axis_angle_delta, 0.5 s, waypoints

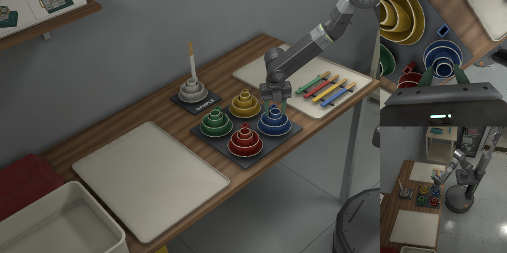R 499 262 100, -1 0 -100, -77 -64 0, 51. Base. Camera -182 1431 1155, 54 -56 -63, -77 -63 -11

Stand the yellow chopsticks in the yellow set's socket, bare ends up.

position: -0.5 -2.5 2.6; rotation: 0.38 -0.44 -0.81 0.4; gripper: 3.1
base: 0.0 0.0 0.0
